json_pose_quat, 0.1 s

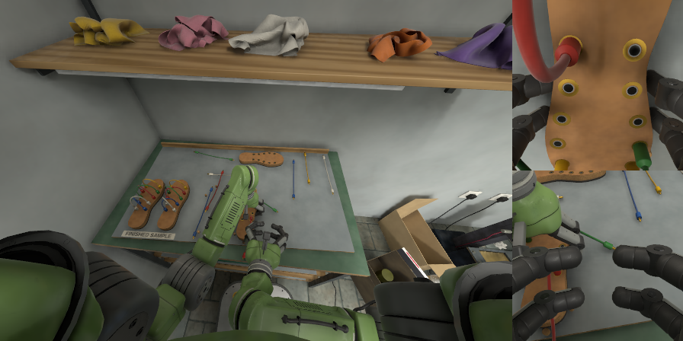R 310 -19 172, 86 -11 -50, -14 -99 -1, 21, tips 19 -18 131, 18 19 131, -18 19 131, -18 -19 131. L 431 61 33, 2 -1 -100, -3 100 -1, 60, tips 19 40 143, 18 -37 136, -18 -46 146, -18 49 147. Base. Camera 105 5 729, 62 4 -78, 6 -100 0
{"right": {"position": [0.310, -0.019, 0.172], "rotation": [0.032, 0.863, -0.060, 0.500], "gripper": 0.021, "thumb": [0.019, -0.018, 0.131], "index": [0.018, 0.019, 0.131], "middle": [-0.018, 0.019, 0.131], "ring": [-0.018, -0.019, 0.131]}, "left": {"position": [0.431, 0.061, 0.033], "rotation": [0.009, -0.017, 1.000, -0.004], "gripper": 0.060, "thumb": [0.019, 0.040, 0.143], "index": [0.018, -0.037, 0.136], "middle": [-0.018, -0.046, 0.146], "ring": [-0.018, 0.049, 0.147]}, "base": [0.000, 0.000, 0.000]}

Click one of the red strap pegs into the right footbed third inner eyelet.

{"right": {"position": [0.310, -0.019, 0.171], "thumb": [0.019, -0.019, 0.131], "index": [0.018, 0.018, 0.130]}, "left": {"position": [0.431, 0.061, 0.035], "rotation": [0.010, -0.016, 1.000, -0.001], "gripper": 0.046, "thumb": [0.019, 0.011, 0.135], "index": [0.018, -0.002, 0.120], "middle": [-0.018, -0.001, 0.135], "ring": [-0.018, 0.003, 0.136]}}
